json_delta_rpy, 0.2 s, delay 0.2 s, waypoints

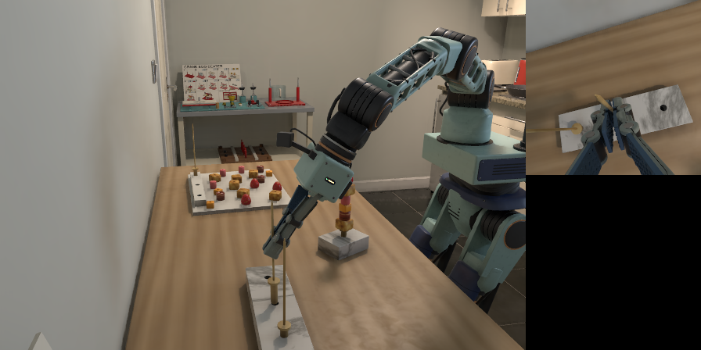R 672 474 150, 53 -2 -85, -2 -100 1, 3. Base. Camera 794 1160 504, -14 -94 -31, -99 15 -1

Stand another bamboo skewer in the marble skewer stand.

{"arm": {"position": {"x": -0.4, "y": -1.0, "z": -11.4}, "rotation": {"roll": 0.5, "pitch": 0.4, "yaw": 0.3}, "grip": 0.00}, "base": {"forward": 0.1, "left": -0.6, "turn_left": 0.0}}
